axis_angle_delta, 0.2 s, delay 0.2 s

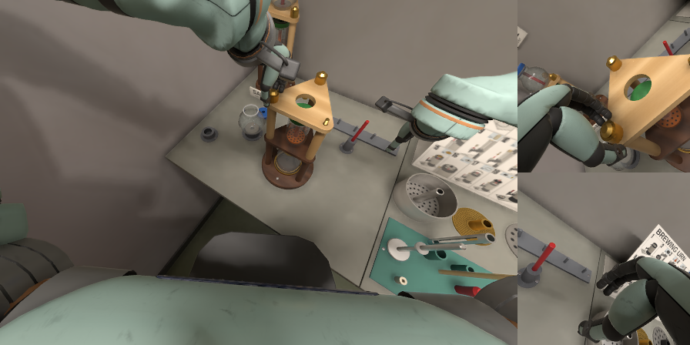R 409 -312 972, 0 0 -100, 65 -76 -1, 45, tips 13 11 104, 20 68 106, 6 69 106. L 432 -3 1079, 0 0 -100, -89 45 0, 36, tips 13 -15 104, 20 -64 105, 5 -64 105. Base. Head 4 55. Camera 141 4 1321, 43 4 -90, 7 -100 -1

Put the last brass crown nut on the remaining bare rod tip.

right position: 0.0 0.0 0.0; thumb: 0.0 0.0 0.0; index: 0.0 0.0 0.0; middle: 0.0 0.0 0.0
left position: 0.0 0.0 2.5; gripper: 3.5; thumb: 0.0 0.1 0.0; index: 0.0 0.1 0.0; middle: 0.0 0.1 0.0
base: 0.0 0.0 0.0
